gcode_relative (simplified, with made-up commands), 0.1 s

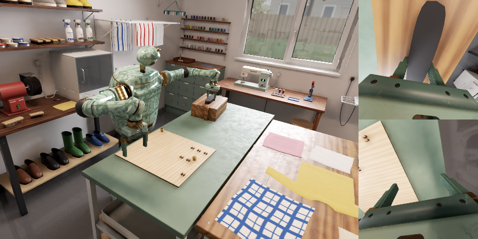R 432 -527 174, 1 0 -100, -21 -98 0, 110. L 422 506 123, 0 0 -100, -100 -3 0, 48. Base. Camera 1003 -1245 757, -40 81 -42, 88 47 7

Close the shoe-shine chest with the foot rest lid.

T2 G91 G1 X-0.5 Y0.5 Z-1.3 A0.0 B0.0 C0.0 S58.1
